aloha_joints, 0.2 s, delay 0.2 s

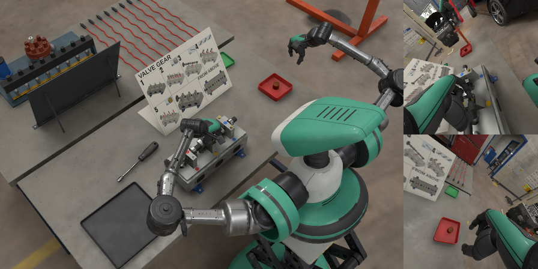R joints 112 87 -77 114 -103 86 -140, 472 -399 251, 0 0 -100, 97 -25 0, 23, tips 15 21 125, 15 73 125, 6 44 74, -10 40 66, -21 39 59. L joints 121 60 -105 120 113 -53 -18, 425 93 154, 0 0 -100, -30 95 1, 0, tips 17 -36 106, 20 -55 108, 7 -45 63, -10 -42 56, -22 -42 51. Torso joints 227. Base. Camera -263 698 1404, 47 -38 -80, -65 -76 -2
[2.111, 1.049, -1.833, 2.095, 1.964, -0.930, -0.307, 0.00, 0.017, -0.036, 0.106, 0.020, -0.055, 0.108, 0.007, -0.045, 0.063, -0.010, -0.042, 0.056, -0.022, -0.042, 0.051, 1.950, 1.515, -1.348, 1.992, -1.798, 1.495, -2.441, 0.24, 0.015, 0.021, 0.125, 0.015, 0.073, 0.125, 0.006, 0.044, 0.074, -0.010, 0.040, 0.066, -0.021, 0.039, 0.059, 0.227, 0.000, 0.000, 0.000]

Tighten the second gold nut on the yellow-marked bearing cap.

[1.908, 0.809, -1.648, 1.730, 2.322, -1.401, -1.271, 0.00, 0.018, -0.043, 0.103, 0.021, -0.048, 0.104, 0.007, -0.045, 0.063, -0.011, -0.042, 0.056, -0.022, -0.042, 0.051, 1.951, 1.516, -1.348, 1.992, -1.797, 1.496, -2.442, 0.24, 0.015, 0.021, 0.125, 0.015, 0.073, 0.125, 0.006, 0.044, 0.074, -0.010, 0.040, 0.065, -0.021, 0.039, 0.060, 0.226, 0.000, 0.000, 0.000]
